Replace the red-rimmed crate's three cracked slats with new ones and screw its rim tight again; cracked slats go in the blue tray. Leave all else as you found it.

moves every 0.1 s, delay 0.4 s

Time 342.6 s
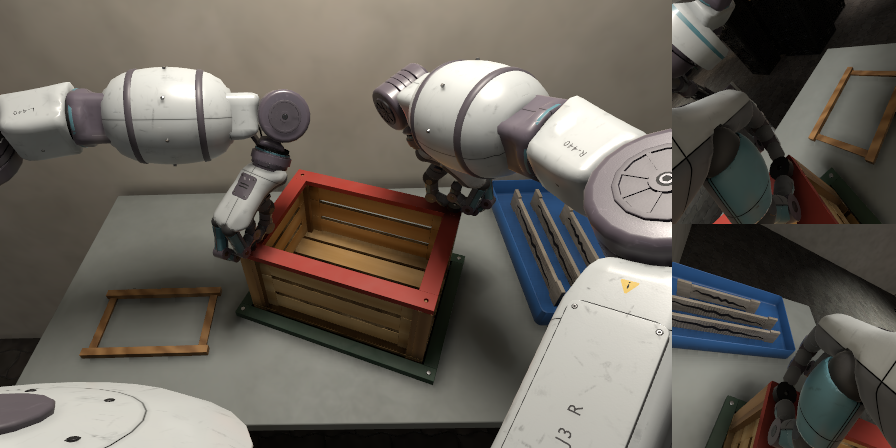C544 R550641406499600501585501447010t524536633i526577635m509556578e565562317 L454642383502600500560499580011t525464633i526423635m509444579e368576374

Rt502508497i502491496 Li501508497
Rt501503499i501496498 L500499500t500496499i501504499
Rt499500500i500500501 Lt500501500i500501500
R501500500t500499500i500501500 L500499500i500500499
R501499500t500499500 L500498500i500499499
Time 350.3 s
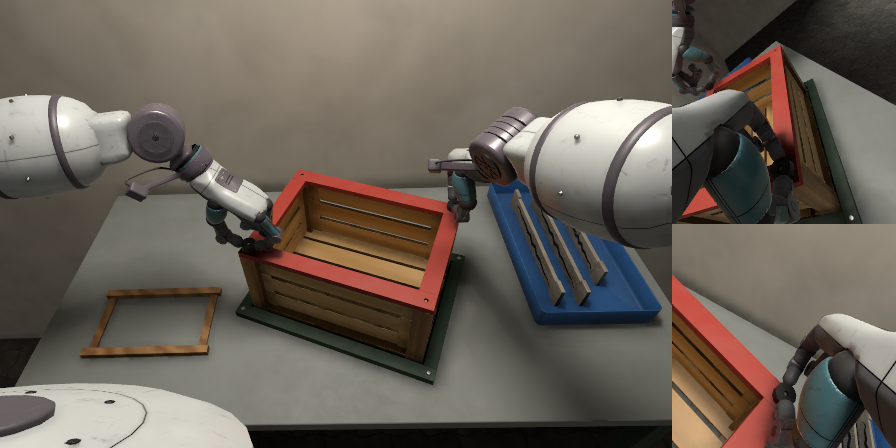C544 R551641408499600500506500600010t523536633i527577635m509555578e587546280 L453642385500600500401500514011t524464633i527422635m509444579e325581352

R499503499499552499500e477513540 L501501499500552501500
R498502500499555499500e470512544 L500501499499554501500
R498503500499555499500 L500501499499555501500
R498503500499557499500 L500501499500556501500e547491520
R498503500498559499500 L499501499501558501500
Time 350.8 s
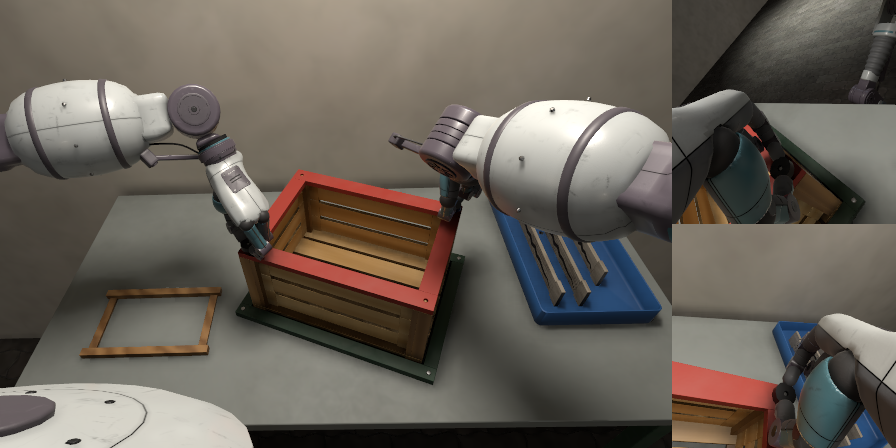C544 R551641407499600501570500571010t524536633i527577635m509555578e586553290 L454642384501600500435500576011t524464633i527422635m509444579e339583363

R498502500498554499500e463514538 L499501499501554501500
R498502501498543499500t505509496 L499502500501543502500
R499502501498528499500 L499501500501528502500e517490503
R499503500498513499500
R500503500 L499501500501504501500
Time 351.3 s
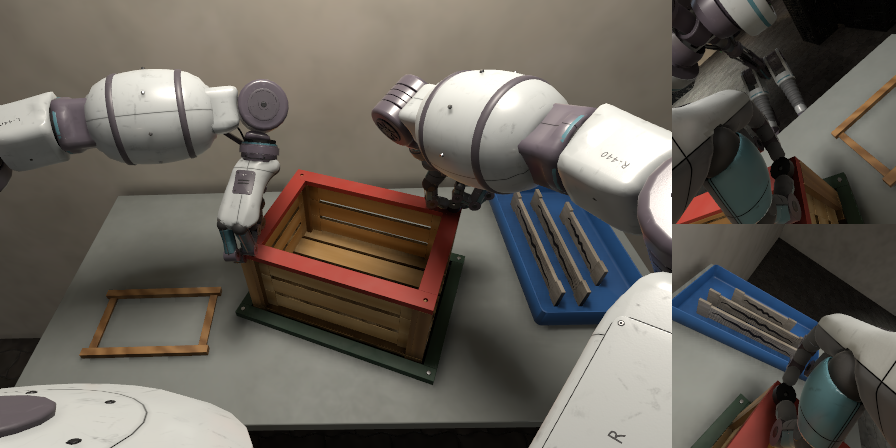C544 R550641407499600502598502479010t522536633i527577635m509555578e570559311 L453642383502600499529501596011t525464633i526422635m509444579e362581374

hold
R501503501500501500500
hold
hold
R501502501t503505498i500495498 L500501501t498495499i501505498
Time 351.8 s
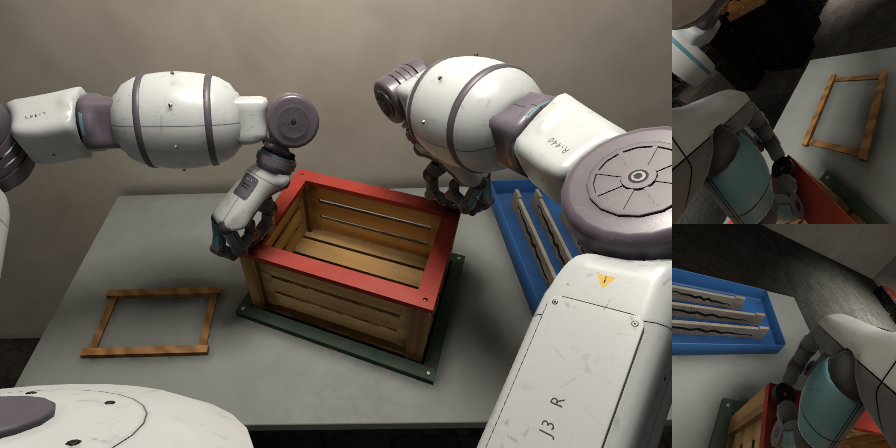C544 R549641406500600500580500440009t521536633i527577635m509555578e563563319 L453642383500600499566501575011t527465633i526422635m509444579e370579376

Rt499500500i500499500 Lt500499500i500501500
Rt500499500i500501500 L499500501t500501500i500499500
hold
Rt501498500i500501500 Lt499501499i500500499
R500500500i500501500 L500499500t500502500i500499500
R500495500t502494500i500506500m500500501 L501494500t499505500i499495500m500500501
R501487500t503490502i498511500m500499507 L500487500500499500500t498510502i499489499m500501506
